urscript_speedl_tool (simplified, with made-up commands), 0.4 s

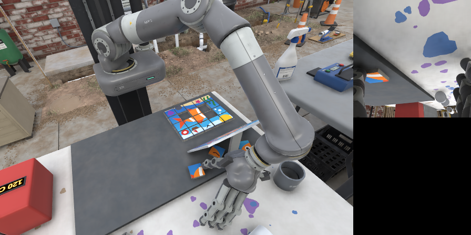R 58 548 246, -59 80 -4, 0 -5 -100, 152, tips 0 -93 176, 30 91 178, 0 91 178, -30 91 178. Base. Camera 590, -6 69 73, 100 8 0

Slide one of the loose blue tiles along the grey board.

speedl(in_tool([-0.048, 0.033, 0.035, 0.00, 0.00, 0.00]), a=5)
rq_move(0)
set_thumb([0.000, 0.000, 0.000])
set_index([0.000, 0.000, 0.000])
set_middle([0.000, 0.000, 0.000])
set_ring([0.000, 0.000, 0.000])
set_base([0.000, 0.000, 0.000])
